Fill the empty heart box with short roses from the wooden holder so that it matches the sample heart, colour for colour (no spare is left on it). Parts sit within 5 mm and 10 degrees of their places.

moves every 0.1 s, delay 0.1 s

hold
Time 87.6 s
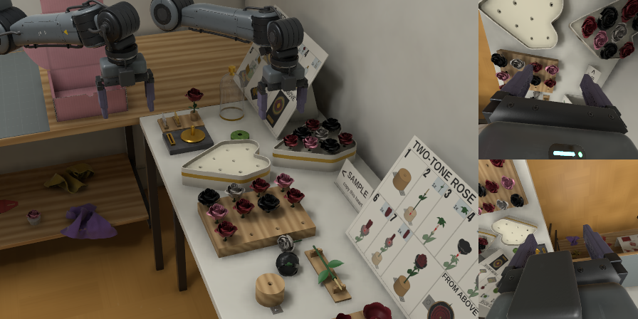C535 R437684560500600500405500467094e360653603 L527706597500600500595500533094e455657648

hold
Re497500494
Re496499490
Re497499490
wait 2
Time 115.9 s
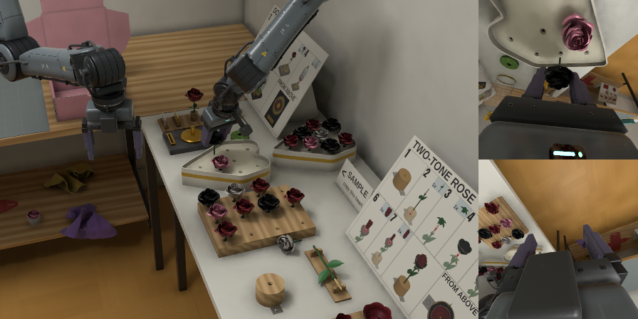C535 R431701539500600500400500493094e366669597 L482739613477592533417499444047e548627615

L500519500
L500519500500500500510
L500512500500500500506
L500504500
hold
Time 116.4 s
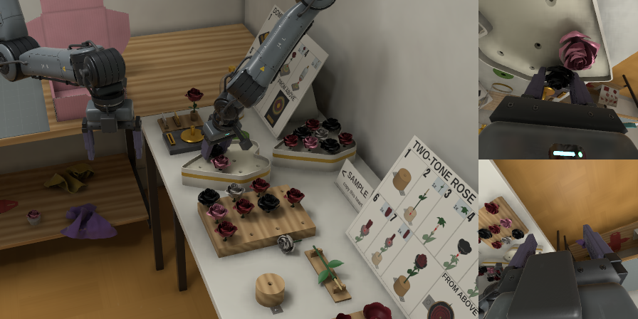C535 R431701539500600500400500493094e366669597 L482748613477592533417499444057e545631614

hold
hold
hold
hold
hold
L500488500
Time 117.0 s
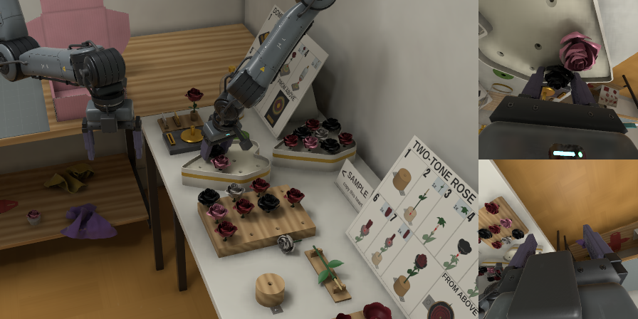C535 R431701539500600500400500493094e366669597 L483748613477592533417499444053e545631614

L500475500500499500509
L503464496498497497500
L504459489497494495500
L509471473496492494500
L514487459496491493500e502492490
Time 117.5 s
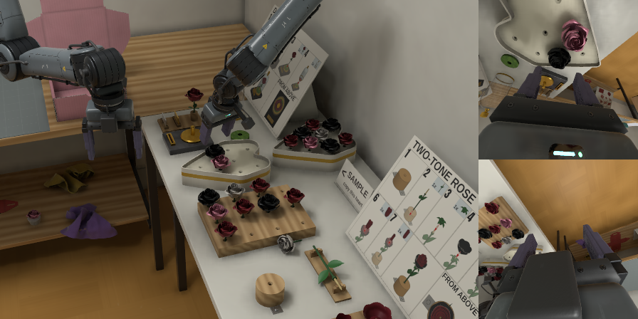C535 R431701539500600500400500493094e366669597 L485731607481594527422502438062e551620616

L516496451495490492500e498498485
L516500450495489492500e497501485
L517501451495489493500
L517501450494489493500
L517500450494489493500
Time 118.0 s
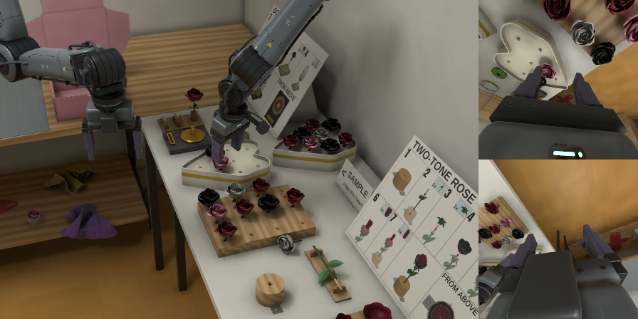C535 R431701539500600500400500493094e366669597 L494730580490598514437505423062e549621609

L516501450494489494500
L516505452494489494500
L516509454493490494500
L512518465494492495500
L508524478496494497500
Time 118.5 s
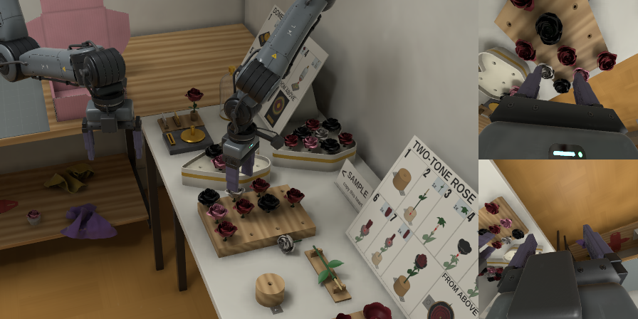C535 R431701539500600500400500493094e366669597 L502735555499600502453501411062e544625601

L503517491498497499500
hold
hold
hold
hold
L500500500
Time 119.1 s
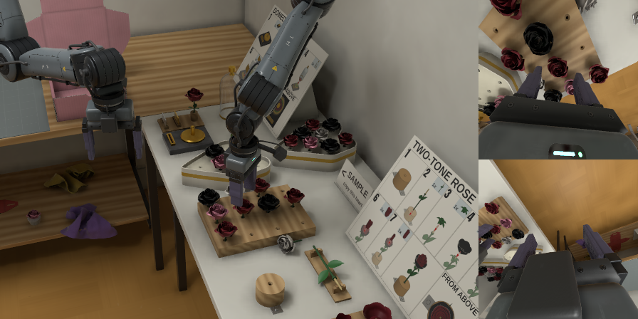C535 R431701539500600500400500493094e366669597 L503739553500600500456500410062e543628600

L500506500
L500516500
L499521500
L500520500
L500515500499500499472
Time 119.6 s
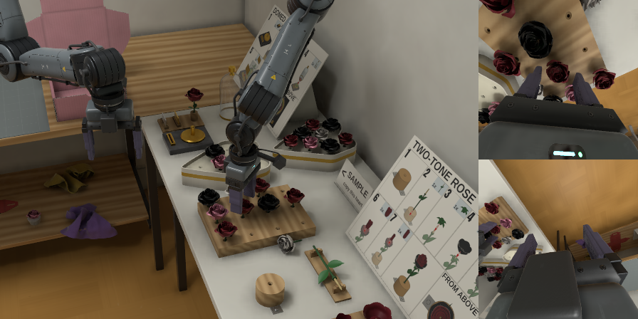C535 R431701539500600500400500493094e366669597 L503747553500600500456500410062e540632599

L500508501
L500503500
hold
hold
hold
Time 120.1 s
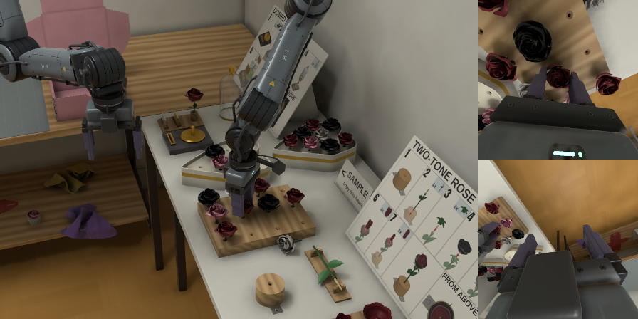C535 R431701539500600500400500493094e366669597 L503749553501600500456500410043e539633599

hold
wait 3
L500488500
L500476500500499500500
L500464500500494500500e512481503
L498457503500490500500
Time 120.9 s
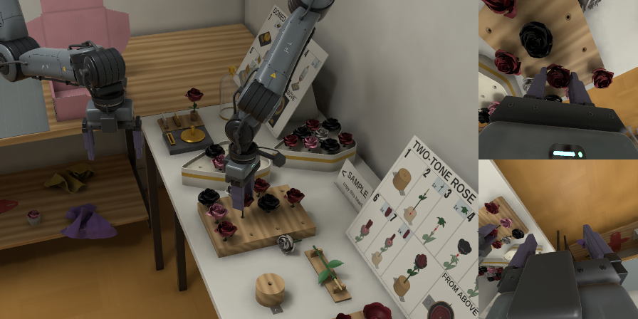C535 R431701539500600500400500493094e366669597 L503739553501600499459499409043e543628600

L494457510500487500500
L488463521501485500500
L482475531501484500500
L477488538501484500500
L475497542501484500500
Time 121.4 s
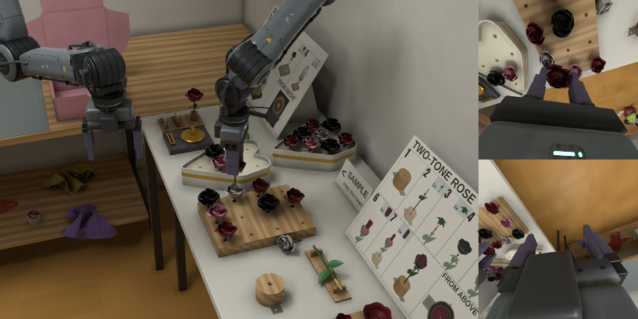C535 R431701539500600500400500493094e366669597 L495722565501600499486500401043e548621606

L474500543500484501500
L475500542500484501500
L475500542500484500500
L475502541500484500500
L475505541501485500500e495513504
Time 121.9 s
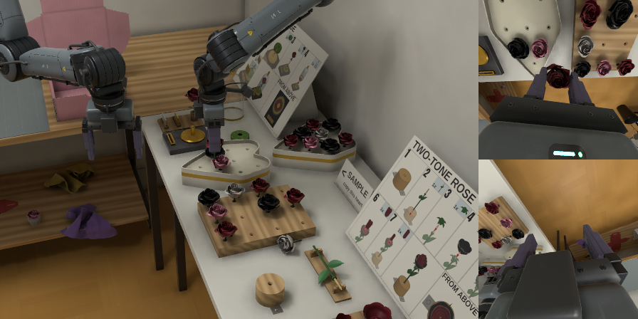C535 R431701539500600500400500493094e366669597 L482723589501600499517499401043e548626612

L478508536501487500500e494514503
L483509528500489500500
L491506516500494500500
L498502505500498500500
L500500500
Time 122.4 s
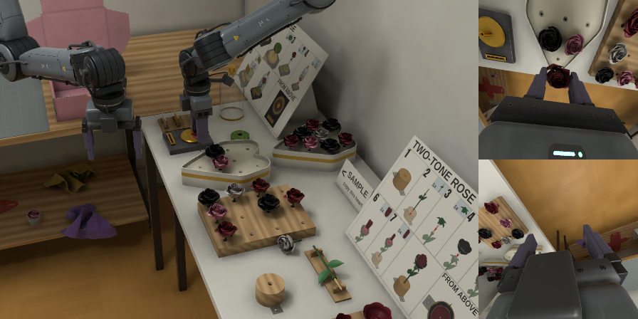C535 R431701539500600500400500493094e366669597 L474726601501600500533500406043e545631614

hold
L500502500
L500514500
L499526500500500499500
L499527500500500499500
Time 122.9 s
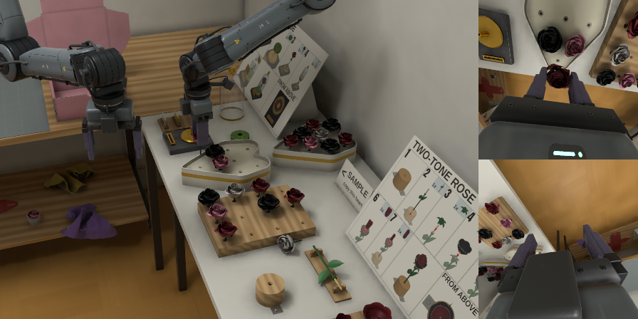C535 R431701539500600500400500493094e366669597 L474732601502600500533500406043e544633614

L499523500
L500520500
L500519500
L500519500
L500518500500500500510
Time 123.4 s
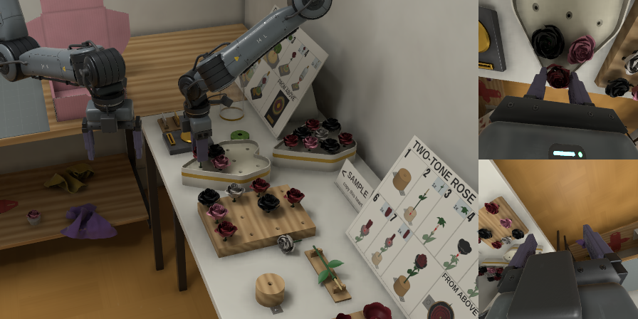C535 R431701539500600500400500493094e366669597 L474744601502600500533500406043e541637615

L500511500500500500506
hold
L501500500
hold
hold
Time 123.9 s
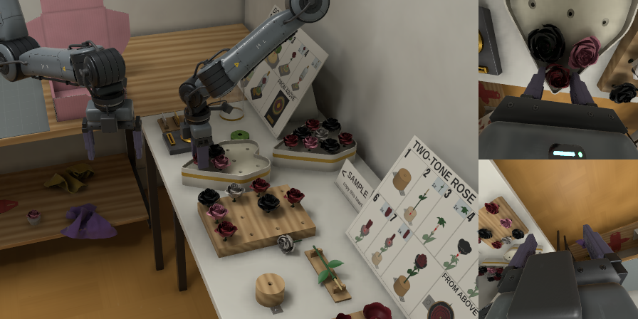C535 R431701539500600500400500493094e366669597 L474747601502600500533500406049e541639615

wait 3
L500489500
L501477499500500500513
L506469493e509486495
L510468485
L518479474
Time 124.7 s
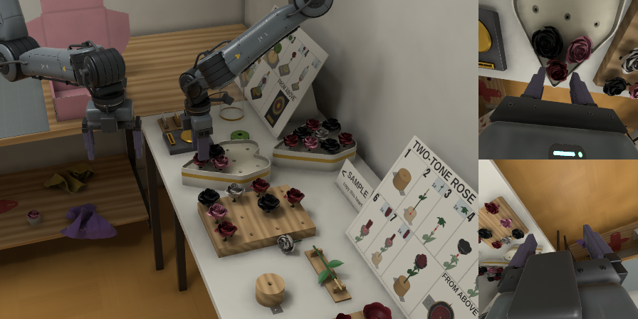C535 R431701539500600500400500493094e366669597 L476736599502600500533499405057e544633614

L525493466500500501500
L528499463
L528501462
L527503462
L526506464500500501500
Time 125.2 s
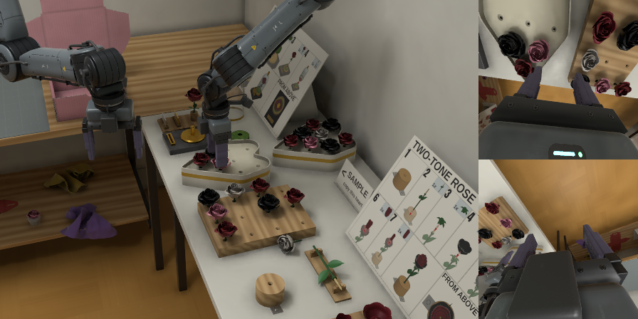C535 R431701539500600500400500493094e366669597 L489733580501600500533500405062e547626611

L521512471
L514518481
L506513490
hold
hold
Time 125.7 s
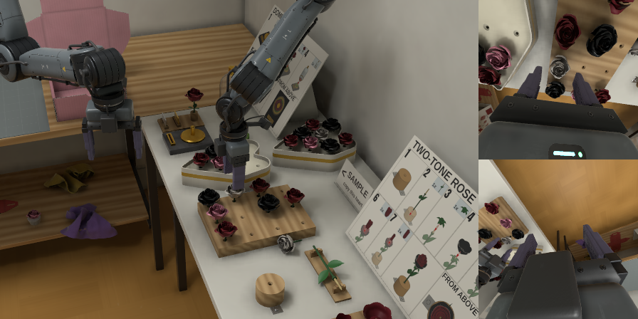C535 R431701539500600500400500493094e366669597 L497739569500600500533500406062e546628608

hold
L500511501
L500521500
L499522500
L500518501500500500472
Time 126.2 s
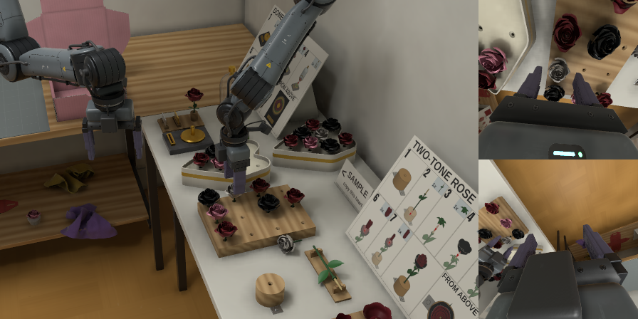C535 R431701539500600500400500493094e366669597 L497745569500600500533500405062e544631608

L500511501
L500505500
hold
hold
hold
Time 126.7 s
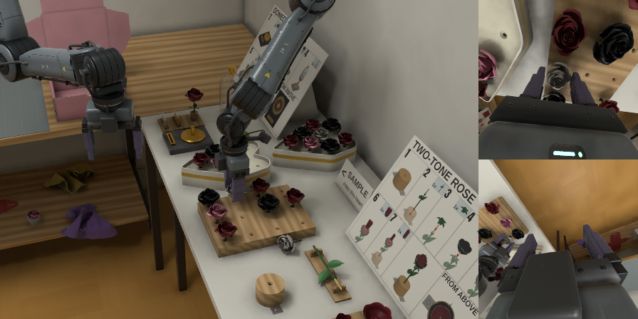C535 R431701539500600500400500493094e366669597 L497749569500600500533500406042e543633608

hold
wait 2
L500487500e505491498
L500472500
L501459501
L500453505
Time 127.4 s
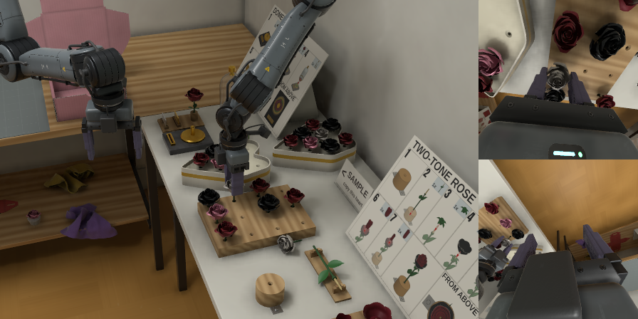C535 R431701539500600500400500493094e366669597 L497741569500600500533500406042e546627608

L500456518
L500465532
L499480544
L499493550
L499500553
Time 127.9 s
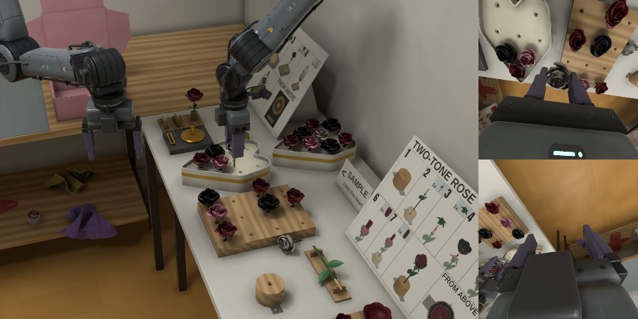C535 R431701539500600500400500493094e366669597 L497722584500600500533500405042e554614619

L499503552
L500507545
L500510536
L500507521
hold
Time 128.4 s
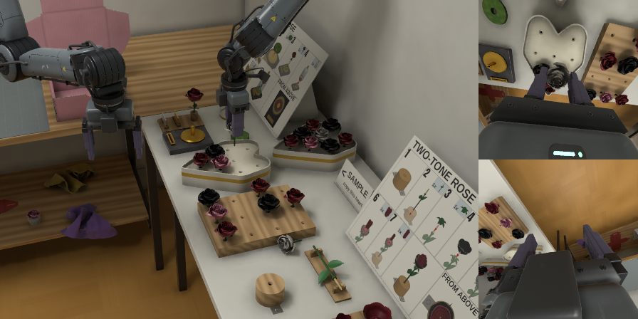C535 R431701539500600500400500493094e366669597 L497726608500600500533500406042e556608628

hold
hold
hold
L500500500
L500508500
L499521500500500499500
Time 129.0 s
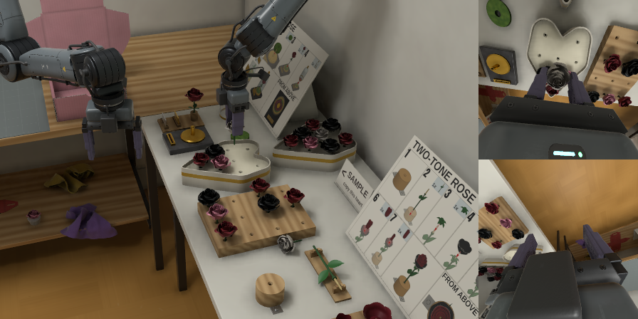C535 R431701539500600500400500493094e366669597 L497726609500600500533500406042e556609628

L498528500
L499526500
L501521501
L501519500
L500519500e495512495
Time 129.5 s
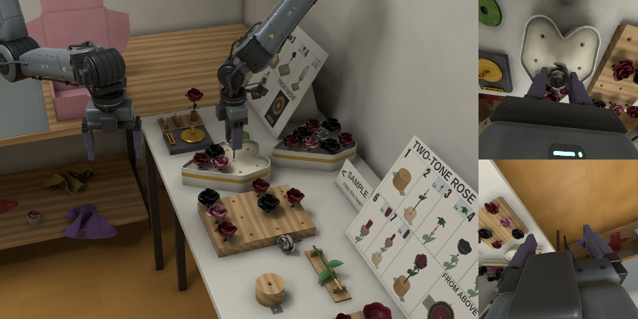C535 R431701539500600500400500493094e366669597 L497739609501600500533500406042e553619627

L500520500e495512494
L500516500500501500510
L500507500500500500506
hold
hold
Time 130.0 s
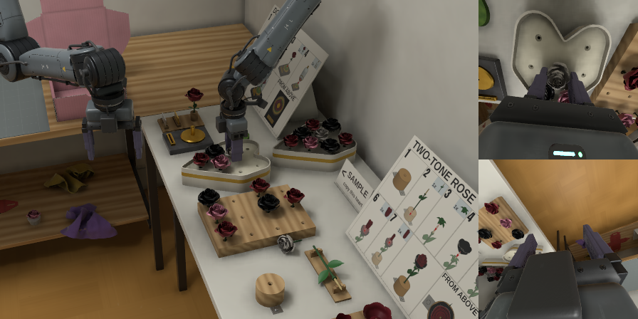C535 R431701539500600500400500493094e366669597 L497747609501600500533500405042e551623625

hold
hold
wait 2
L500487500
L499473498500501500510
L496468487500506500500
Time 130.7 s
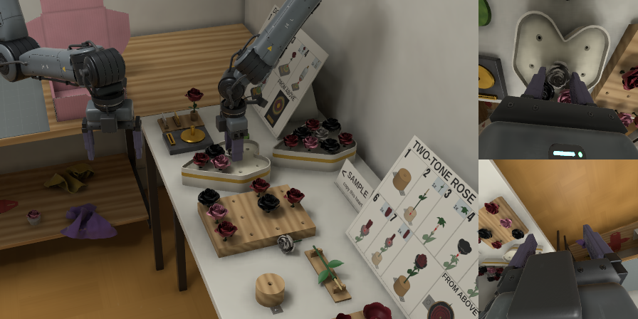C535 R431701539500600500400500493094e366669597 L497743609501600500533500405048e553619626

L491471473500511500500
L486482460500514500500
L484494452500515500500
L482500449500515500500
L482501449500515500500
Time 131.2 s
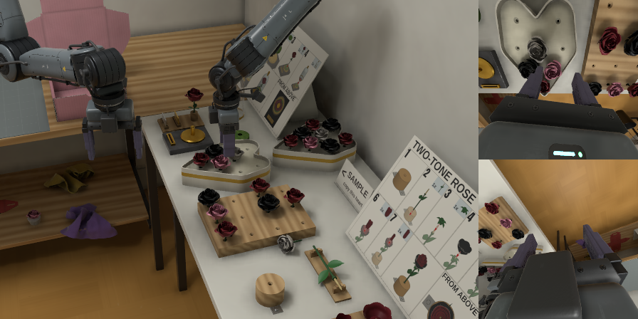C535 R431701539500600500400500493094e366669597 L491733590501600500510499401058e549624615

L483502449500515500500e481519463
L483505451501514500500
L487513461500513500500
L490520473500510500500
L495515488500506500500
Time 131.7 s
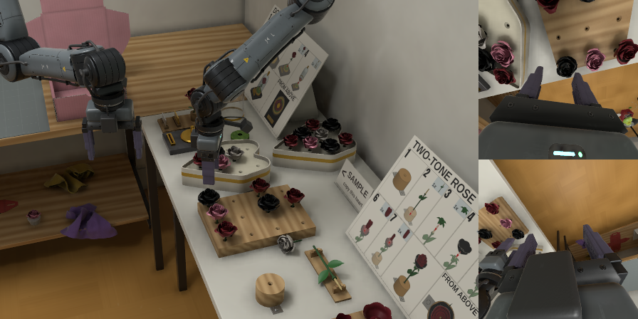C535 R431701539500600500400500493094e366669597 L482737565500600500484500401058e538634599

hold
hold
hold
L500511500
L500521500
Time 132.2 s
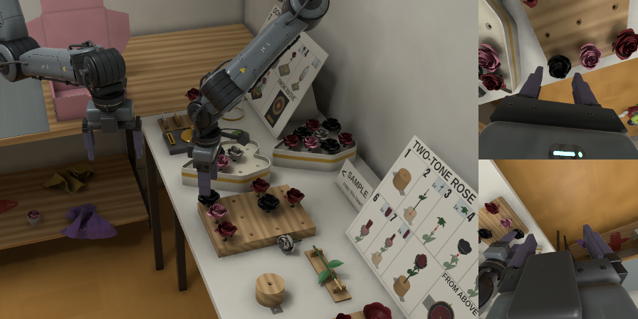C535 R431701539500600500400500493094e366669597 L481740563500600500480500402058e537635598

L500522501
L501518500500500500483
L501511500
L500505500
hold
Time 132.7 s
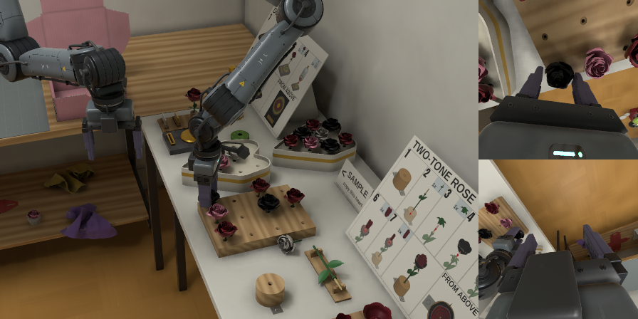C535 R431701539500600500400500493094e366669597 L481749563500600500480500402050e535639598

hold
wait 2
L500501500500499500490
hold
hold
L500488500
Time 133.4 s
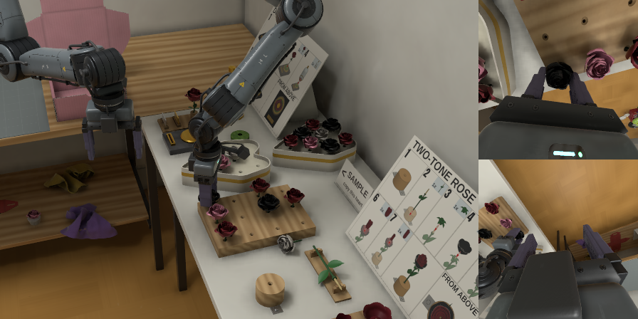C535 R431701539500600500400500493094e366669597 L481749563500600500481500402047e535639598

L500473500500501500500
L501460501500506500500
L503454503500511500500
L509457513501513500500
L515464525501514500500
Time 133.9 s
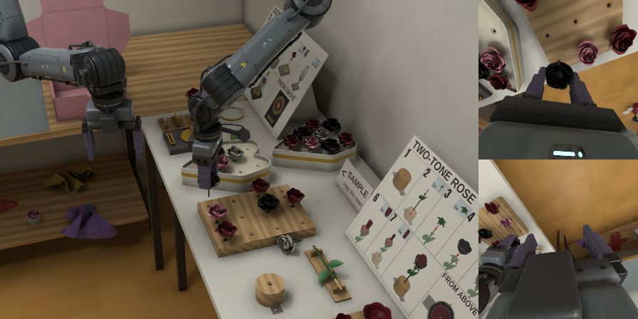C535 R431701539500600500400500493094e366669597 L482731564500600499470499405047e542629600

L522478535500515500500
L526491541500515500500
L527499544501515500500
L526503543500515500500
L523507538500513500500
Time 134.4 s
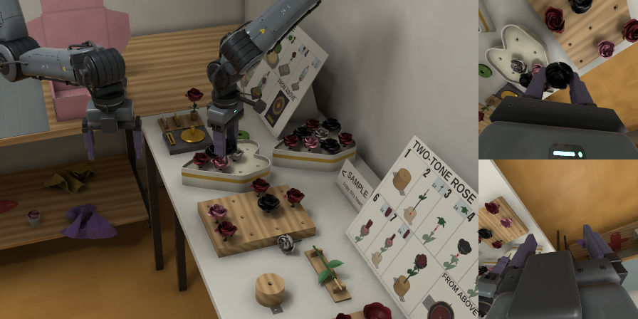C535 R431701539500600500400500493094e366669597 L495723585500600500445500417047e553614618

L519510531500511500500
L510507517
hold
L500500499
hold
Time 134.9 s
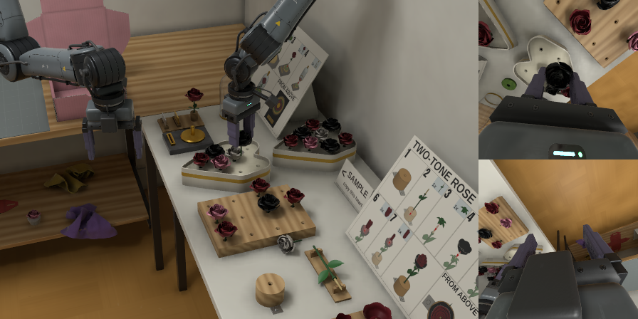C535 R431701539500600500400500493094e366669597 L502726596500600500435500424047e555609624

hold
L500500500
L500508500500501500500
L499521501501501499500
L498528501
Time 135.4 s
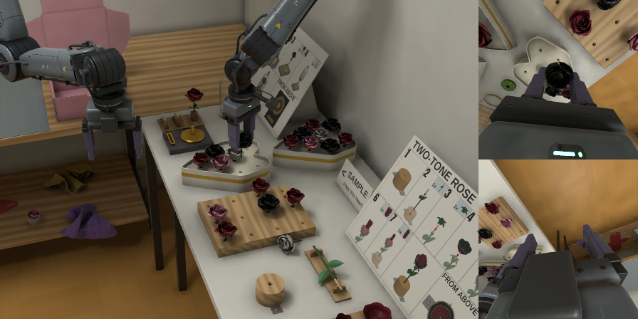C535 R431701539500600500400500493094e366669597 L502730596501600501434501425047e554613622

L499526500
L501521500e495511493
L501519500
L500519499
L500520501
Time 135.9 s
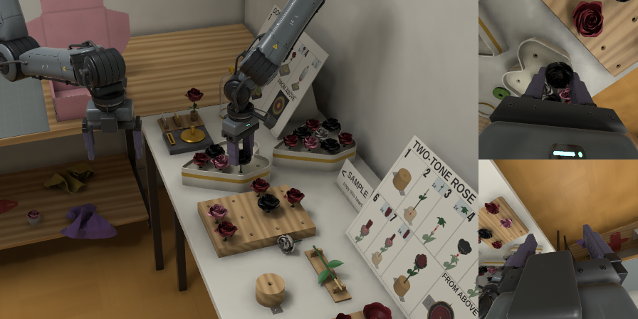C535 R431701539500600500400500493094e366669597 L501743596501600501434501425047e551620619

L500515501500500500510
L500507500500500500506
hold
hold
hold
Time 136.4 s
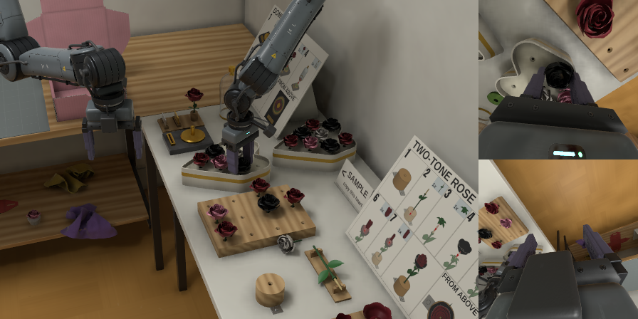C535 R431701539500600500400500493094e366669597 L502747596501600501434501425057e550623619

hold
hold
hold
L500486500
L501473498500501500509
L508468488500505500500
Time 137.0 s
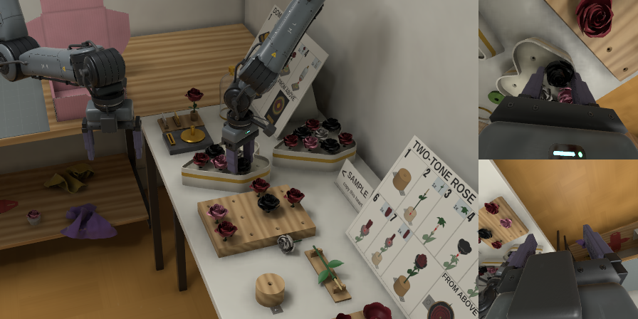C535 R431701539500600500400500493094e366669597 L501743596501600501434501425053e552619620

L513470476500510501500
L519482464500512501500
L523498459500512501500
L520512464500511501500
L514519474500509500500
